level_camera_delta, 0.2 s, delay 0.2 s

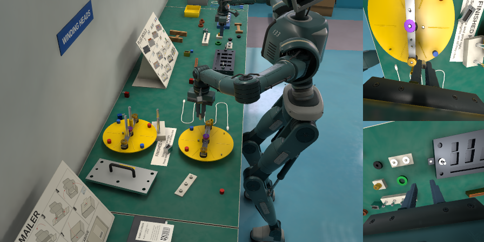R 248 1016 2253, -1 100 0, -10 0 -100, 31. L 84 1006 1380, 0 100 -1, -94 0 35, 10. Base. Camera 1135, 0 60 80, 100 0 0

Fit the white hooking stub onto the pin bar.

R501500500500500500500 L500500500500500500490 B524462590
